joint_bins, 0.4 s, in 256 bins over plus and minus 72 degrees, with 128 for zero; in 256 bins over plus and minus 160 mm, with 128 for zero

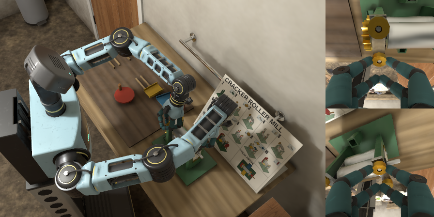R joints 102 14 -102 48 -65 108 -57, 535 -136 1015, -34 -1 -94, 3 -100 0, 20, tips 19 -18 131, 19 17 131, -19 6 127, -19 -6 127. L joints 107 9 -104 73 -50 88 -9, 432 -31 1014, -32 -12 -94, 34 -94 0, 20, tips 18 17 130, 19 -19 131, -19 -7 127, -19 6 127. Torso joints 675. Base. Camera 244 -688 2119, 15 55 -82, 96 -26 -1

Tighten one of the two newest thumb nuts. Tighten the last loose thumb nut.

132 149 126 156 140 99 212 11 128 128 128 128 128 128 128 128 128 128 128 128 125 114 131 116 111 150 54 11 128 128 128 128 128 128 128 128 128 128 128 128 129 128 128 128
